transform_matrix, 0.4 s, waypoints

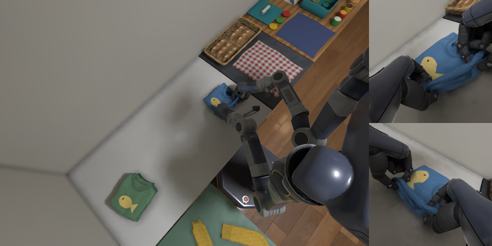R 391 -91 18, 4 41 -91, 93 31 19, 2, tips 16 35 122, 16 59 124, 6 44 65, -9 40 58, -21 40 53. L 402 12 18, 17 -17 -97, -97 14 -19, 1, tips 16 -35 122, 16 -59 123, 7 -43 65, -10 -40 58, -21 -40 53. Base. Camera 247 420 930, 27 -23 -94, -72 -69 -4
right matrix: -0.362 0.931 0.044 0.391 0.855 0.314 0.413 -0.091 0.370 0.187 -0.910 0.018; gripper: 0.002; thumb: 0.016 0.035 0.122; index: 0.016 0.059 0.124; middle: 0.006 0.044 0.065; ring: -0.009 0.040 0.058; little: -0.021 0.040 0.053
left matrix: -0.165 -0.972 0.166 0.402 -0.976 0.137 -0.167 0.012 0.139 -0.190 -0.972 0.018; gripper: 0.001; thumb: 0.016 -0.035 0.122; index: 0.016 -0.059 0.123; middle: 0.007 -0.043 0.065; ring: -0.010 -0.040 0.058; little: -0.021 -0.040 0.053
base: 0.000 0.000 0.000

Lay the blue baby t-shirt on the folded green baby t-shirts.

right matrix: -0.386 0.917 0.101 0.393 0.849 0.311 0.426 -0.090 0.360 0.250 -0.899 0.017; gripper: 0.000; thumb: 0.016 0.041 0.121; index: 0.017 0.053 0.122; middle: 0.006 0.045 0.063; ring: -0.010 0.041 0.057; little: -0.021 0.041 0.051
left matrix: -0.175 -0.957 0.231 0.405 -0.975 0.135 -0.177 0.012 0.138 -0.256 -0.957 0.017; gripper: 0.000; thumb: 0.016 -0.042 0.121; index: 0.017 -0.051 0.122; middle: 0.007 -0.045 0.063; ring: -0.010 -0.041 0.057; little: -0.021 -0.041 0.052
